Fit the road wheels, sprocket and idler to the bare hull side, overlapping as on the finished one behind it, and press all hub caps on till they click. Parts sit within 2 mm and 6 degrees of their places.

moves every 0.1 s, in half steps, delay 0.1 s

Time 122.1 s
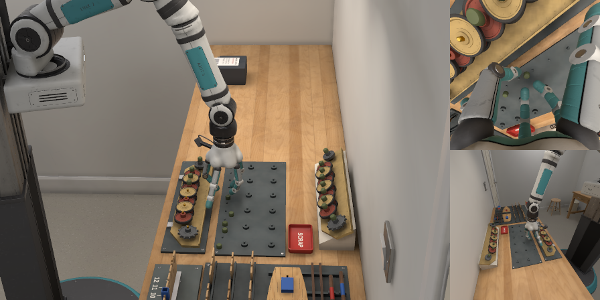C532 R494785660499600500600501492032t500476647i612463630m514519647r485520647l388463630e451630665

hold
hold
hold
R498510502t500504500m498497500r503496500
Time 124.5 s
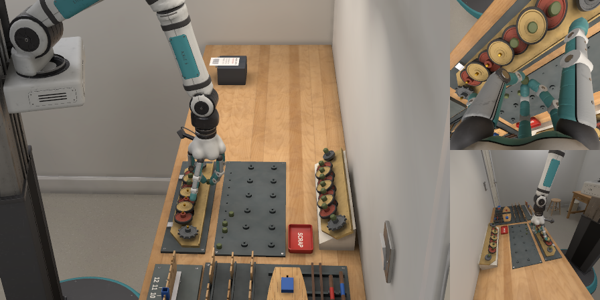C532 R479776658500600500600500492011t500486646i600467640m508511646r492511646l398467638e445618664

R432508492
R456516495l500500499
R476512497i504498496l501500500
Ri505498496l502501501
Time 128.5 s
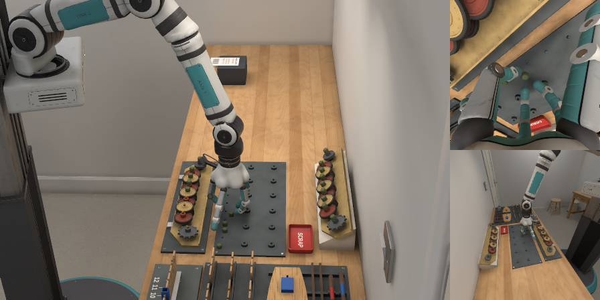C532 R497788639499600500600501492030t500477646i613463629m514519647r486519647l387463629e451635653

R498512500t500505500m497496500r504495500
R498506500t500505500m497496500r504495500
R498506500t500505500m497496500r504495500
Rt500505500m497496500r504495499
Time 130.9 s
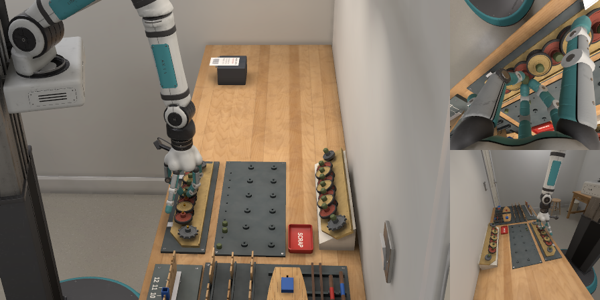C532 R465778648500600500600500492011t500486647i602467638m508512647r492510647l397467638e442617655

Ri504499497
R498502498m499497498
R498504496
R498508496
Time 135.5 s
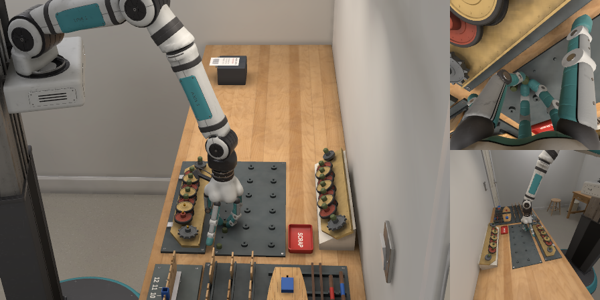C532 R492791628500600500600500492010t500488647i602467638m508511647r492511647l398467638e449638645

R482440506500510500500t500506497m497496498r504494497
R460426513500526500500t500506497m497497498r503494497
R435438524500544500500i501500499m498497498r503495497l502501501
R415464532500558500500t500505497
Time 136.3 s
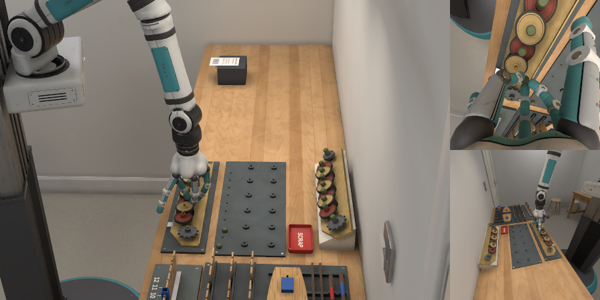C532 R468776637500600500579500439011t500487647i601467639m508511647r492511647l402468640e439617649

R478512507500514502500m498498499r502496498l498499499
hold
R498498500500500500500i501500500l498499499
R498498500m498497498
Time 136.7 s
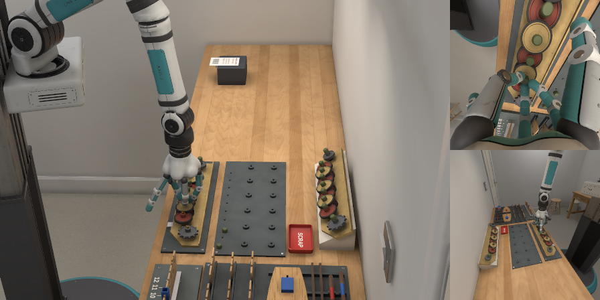C532 R464778638500600500573500431011t500487648i600467639m508512647r492511647l399467639e440617648

Rl499500499
hold
R498502498
R498506498i501500499m499498499
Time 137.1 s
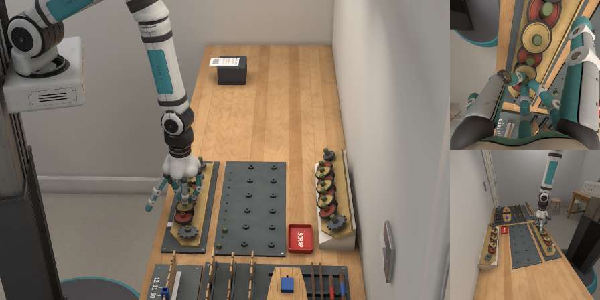C532 R464778638500600500573500431011t500487648i601467639m508511647r492511647l399467638e440617648

R498508498
R498510500
R496508500
R496506502
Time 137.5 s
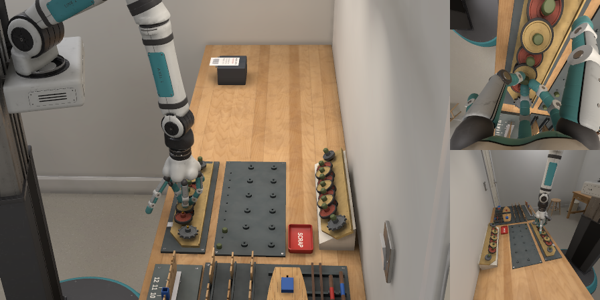C532 R464780638500600500573500431011t500487647i602467638m508512647r492511648l398467638e440619648

hold
hold
hold
Rt500503499m499498499r502498499
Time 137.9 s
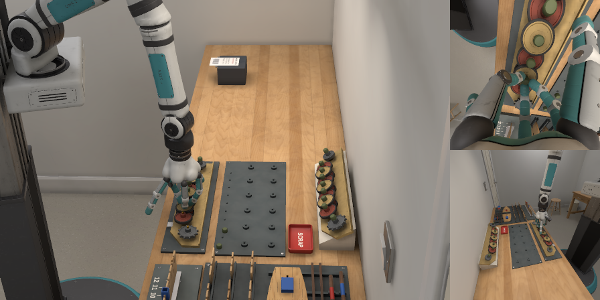C532 R464781638500600500573500431011t500487647i602467638m509512647r492511647l398467638e441619648

R498500500t500501500m500499500r500499500
Rt500499500m500501500r500501500
Rm501501500r499501500
Rt500499500m501501500
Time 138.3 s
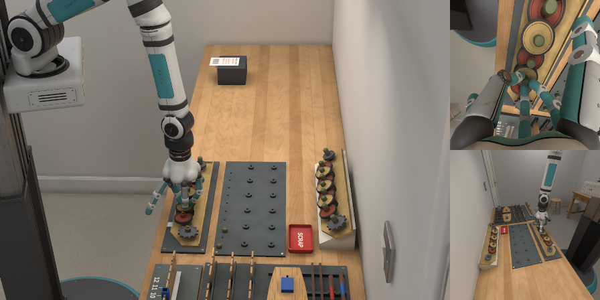C532 R464781638500600500573500431013t500486648i602467638m509513647r491512648l398467638e441620648

R498496500t500499500m501501500r499501500
R498486500t500496500m503504500r498503500
R500476498500502500500t500493499i505498496m504506500r496506499l495498496
R506478492500512500500t500491499i508497494m505508500r495507499l492497494
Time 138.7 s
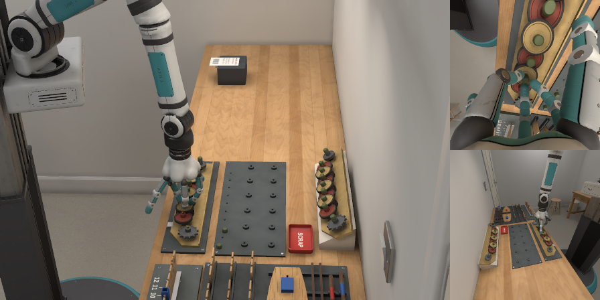C532 R464779638500600500572500431018t500483648i602467638m511515647r490513648l398467638e440619648

R516486484500524500500i508497493m504505500l491497493
R533492471500544500500i506498495m502502500l494498495
R547498459500562500500l497499497
R553500451500572500500i504499496
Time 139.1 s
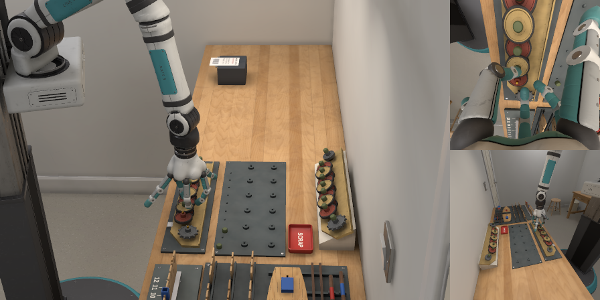C532 R469776634500600500553500415033t500476647i609464632m515520647r486519647l389464631e439617647

R555498449500576500500l497499497
R557498449500576500500
R555502449498576500500
R553520451498574498500i504499496
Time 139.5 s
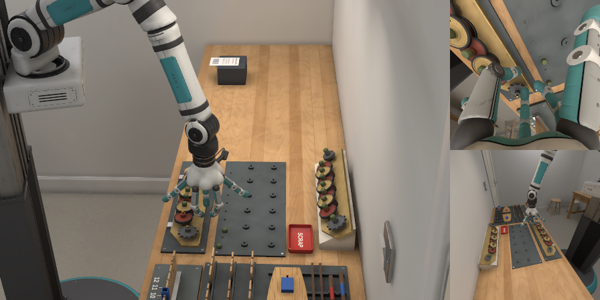C532 R482777622499600501499501400033t500475647i610464632m515520647r485520647l389464631e441622643

R549538455498568498500
R537542467500552500500
R524534479500534500500
R510520490498516498500
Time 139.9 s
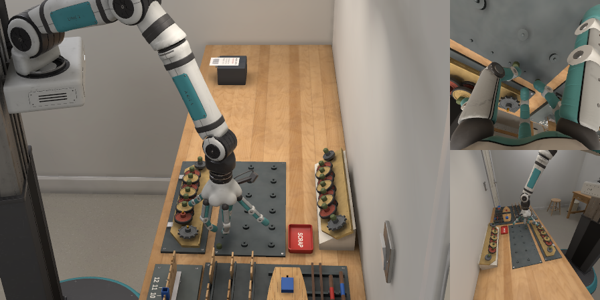C532 R492784614499600501456500410033t500475647i611464631m515520647r485520647l388464630e444634638

R500508498
R498500502500500498500
hold
hold
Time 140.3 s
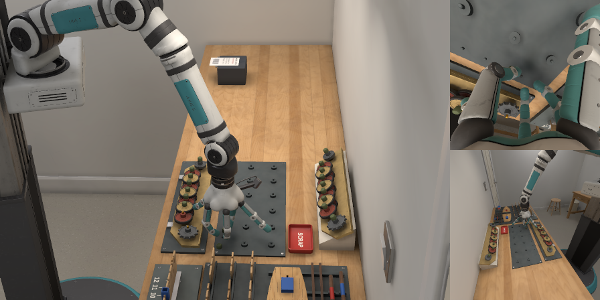C532 R493787613500600500452500412033t500475647i611464631m515520647r485520647l388464630e445637638

R498482500
R498466500
R498452500
R496450502
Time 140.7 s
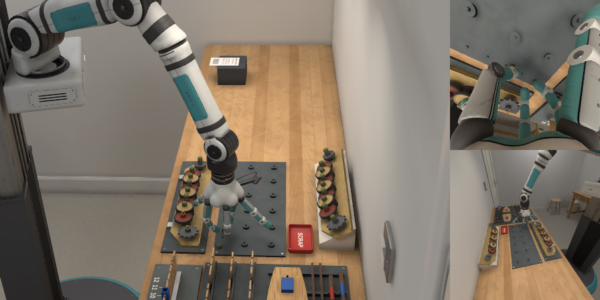C532 R493782613500600500452500412033t500475647i611464631m515520647r485520647l388464630e444634638

R498466502500494500500
R498486504500484500500
R500496506500462500500
R498498510500440500500
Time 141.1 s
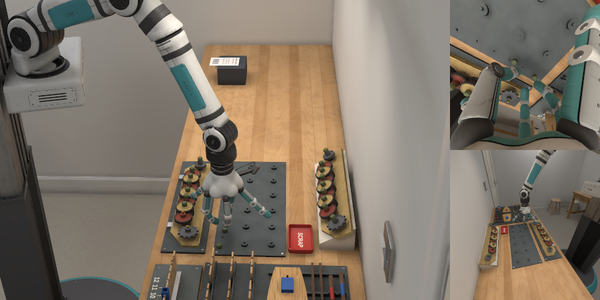C532 R493776613500600500460500408033t500475647i611464631m515520647r485520647l388464630e442629639

R496498512500424500500
R496498514500416500500
R498498514500412500500
R498498514500412500500
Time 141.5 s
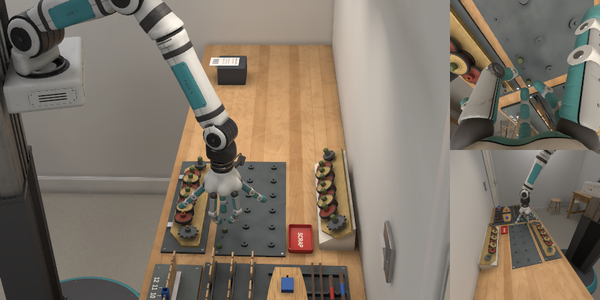C532 R492776616500600500517500401033t500475647i611464631m515520647r485520647l388464630e443628640

R496498514500412500500
R496498514500412500500
R496498514500414500500
R496498512500422500500
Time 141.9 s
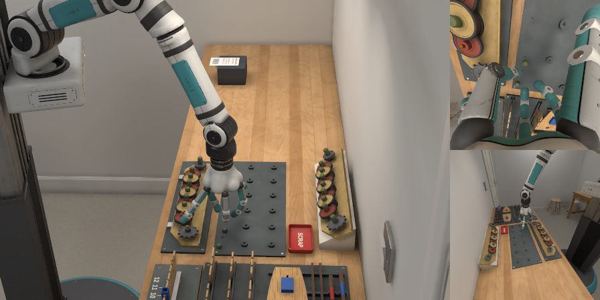C532 R492776619500600500574500433033t500475647i611464631m515520647r485520647l388464630e443627642

R498498510500442500500
R498502506500462500500
R498518504500482500500
R498534502500494500500
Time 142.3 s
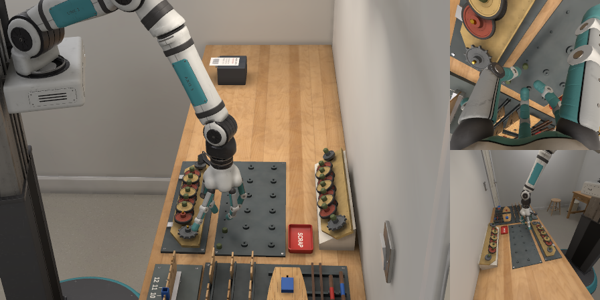C532 R492777620500600500594500466033t500475647i611464631m515520647r485520647l388464630e443627643

R498542500
R498540500
R498526500
R498510500
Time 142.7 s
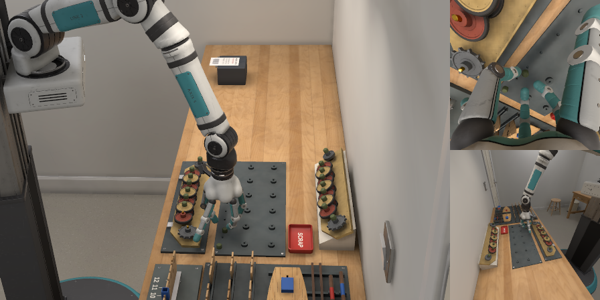C532 R492785621499600500594501467033t500475647i611464631m515520647r485520647l388464630e446634642

hold
hold
R498498502
hold
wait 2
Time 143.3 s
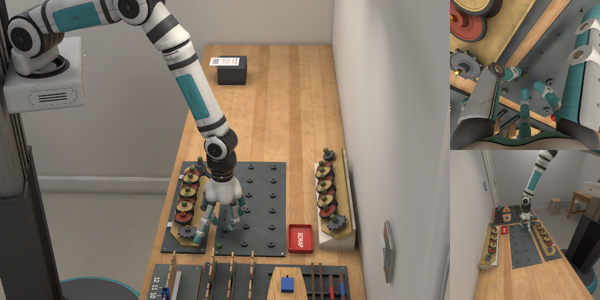C532 R492787621500600500594500467033t500475647i611464631m515520647r485520647l388464630e447635642

R500510502t500504500i502499498m497497500r503497500l499500499
R500520502t500506500m496495500r503496500
R498520502r503496500
R500512500t500506500m496495500r503495500
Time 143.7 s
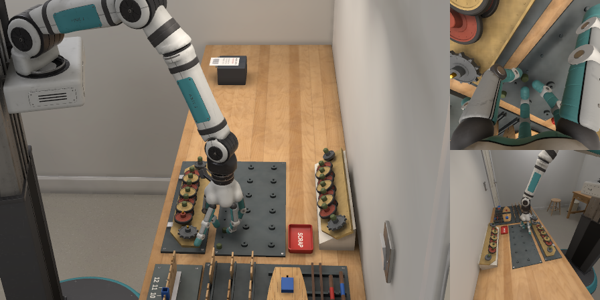C532 R492790621499600500594500467026t500480647i612464630m512517647r487517647l389464631e447637642

R498508502t500506500m496495500r503495500
R498506502t500506500m496495500r504495500
Rt500506499m496495499r504495499
Rt500506499m496495499r504495499
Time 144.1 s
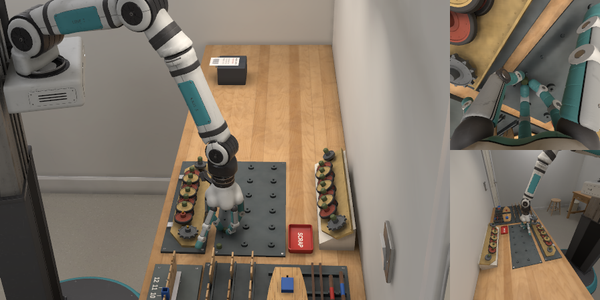C532 R493791621500600500594500467013t500486647i612464630m508512647r491512647l389464631e448639641

Rt500503499m499498499r502498499
Rt500506497i499500500m497496497r504495497l499500499
Rt500510494i496501503m495493495r505492495l503501502
Rt500511493i493502506m494492494r506491494l506502505
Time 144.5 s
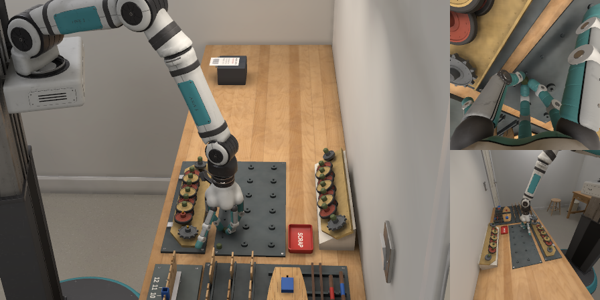C532 R493791621500600500594500467011t500487647i610464632m508511647r492512647l390464632e448639641

R496498500t500509494i494502505m495493495r505492495l506502505
R494486502t500507496i496501503m496495497r504494496l504501503
R492466502t500506497i497501502m497496498r503495497l502501502
R480440504500504500500t500506497m497497498l501500500
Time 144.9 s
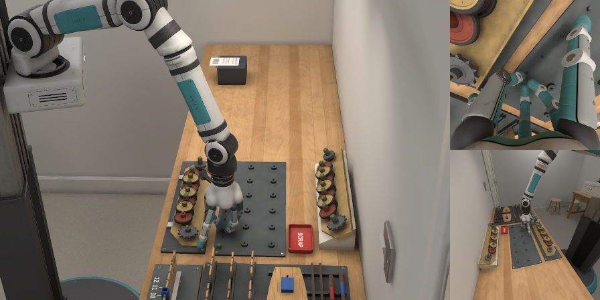C532 R492790621500600500594500467010t500487647i601467639m507510647r492511647l399467639e448638641

R462426511500510500500t500505497i502500499r503496497l499499499
R434438520500518500500i504499497m498497498
R413462526500522500500i506498496r502496498l501500500
R405484528500524500500t500505498l500501500
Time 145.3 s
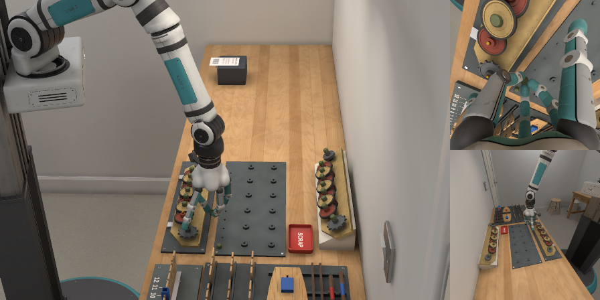C532 R484778623500600500592500460011t500487647i599468641m507510647r491512647l399467639e442624643

R409496528502524500500t500504498i505498496m498498498
R430508522502518500500l501500500
R454516513500512502500i504499497l501500500
R478512507
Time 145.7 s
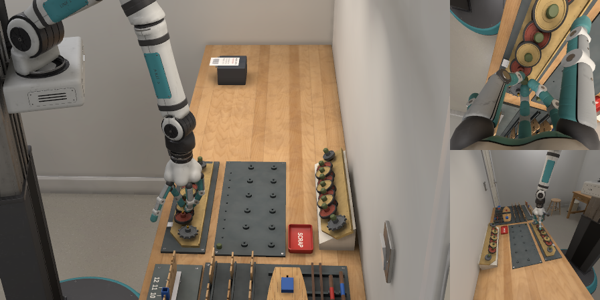C532 R465777629500600500583500445011t500487647i602467639m508511646r491512647l400468639e437617643

hold
Rm498498499l499499499
hold
Rl499500499
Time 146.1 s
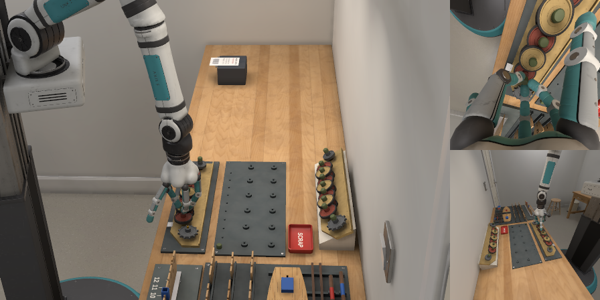C532 R463778630500600500582500443011t500487647i605466636m508511647r491512647l400467639e438618643

R498502500i501500499
R498506502
R498508502
R498508502
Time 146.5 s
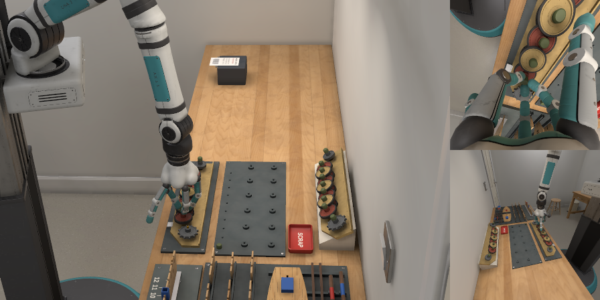C532 R463779630499600500582501443011t500487647i605466637m508511647r491512647l400468638e438619643

R498508500
hold
hold
hold
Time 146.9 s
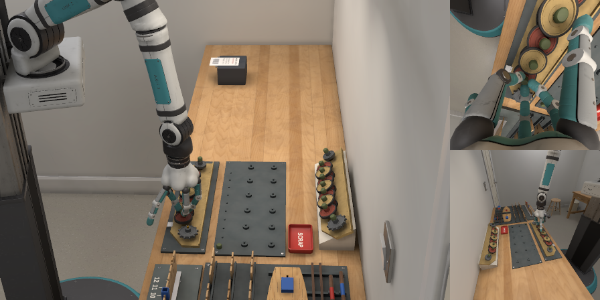C532 R463781630499600500582500443011t500487647i603467638m508511647r491512647l399468638e439620642

R498500502t500502499i502499498m499498499r501497498
Rt500501500i501500500m500499500r500499500
R498500500t500499500m500501500r500501500
Ri501500499m501501500r500501500
Rt500499500m501501500r499501500
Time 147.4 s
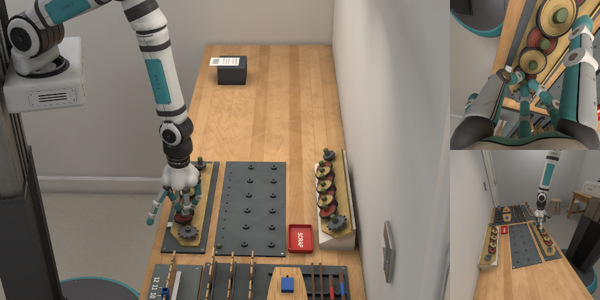C532 R463781630499600500582500443013t500486647i603467638m508511647r491512647l399468638e439620642

R498498500t500499500i498500501m501502500r499501500
R498486500t500495500i498501502m502504500r497503500
R500474498t500492500i504498497m504506500r496506500l495498496
R508476490500502498500t500491500i508497494m505507500r496507500l493498495
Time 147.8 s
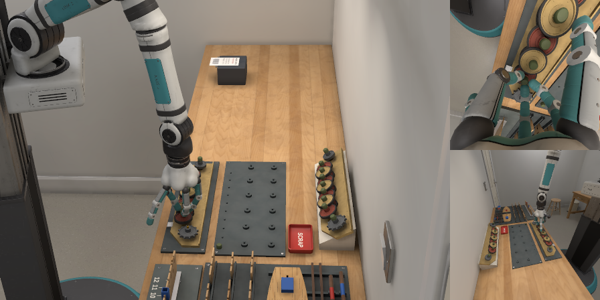C532 R463780630499600500582501443016t500484647i602467638m509513647r490514647l399468638e438619642

R518486480r497505500l493498495
R537494461500504500500l495498497
R553498443500506500500i504499497l496498497
R558500433500508500500l496498497
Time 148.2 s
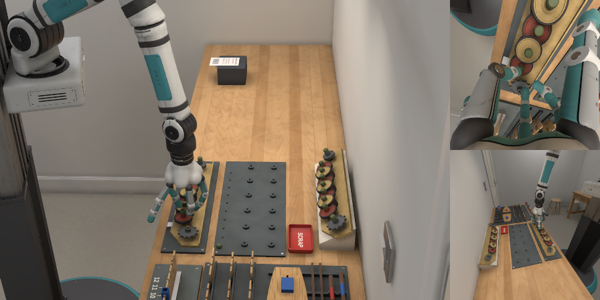C532 R468777625500600500581500442032t500475647i608465634m514520647r486520647l392465633e437618641

R560502433500508500500i504499496l497499497
R561518435500508500500i503499497
R557536439500508500500
R541542453
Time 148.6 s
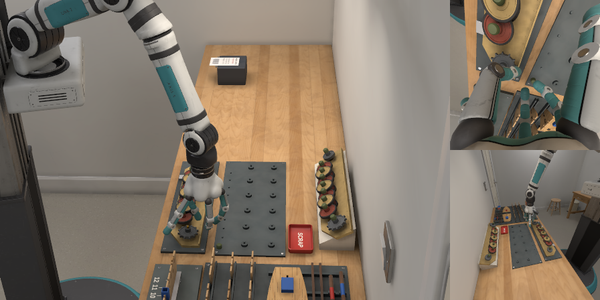C532 R482778611500600501578501437033t500475647i612464630m514520647r486520647l389464631e439627636

R525536471498502498500l498499498
R510522488498502498500l498499498
R502508498
hold
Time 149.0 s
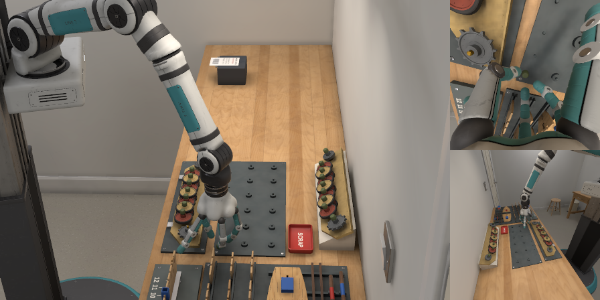C532 R488786603500600500576501435033t500475647i612464629m514520647r486520647l392465633e442638632

hold
hold
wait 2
R496498504
hold
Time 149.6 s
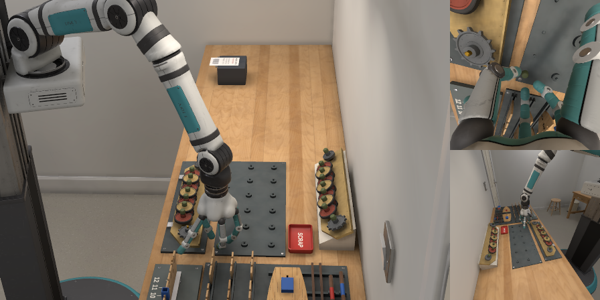C532 R488787603500600500576500435033t500475647i612464629m514520647r486520647l392465634e442638632

R498498502
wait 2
R498510502t500503500m499498500r502498500l495499495
R500520502t500506500m497495500r504495500
R500520502t500506500
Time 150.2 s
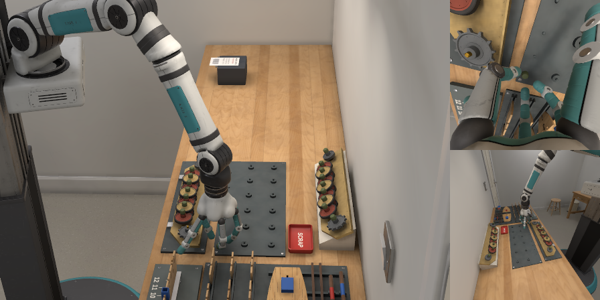C532 R488788604500600500576500435032t500476647i612464629m514520647r486520647l392465633e443638632

R500512500t500506499m497495499r504494499
R498508502t500506499m497495499r504494499
R496504502t500506500m497496500
Rt500505500m497496500r503496500
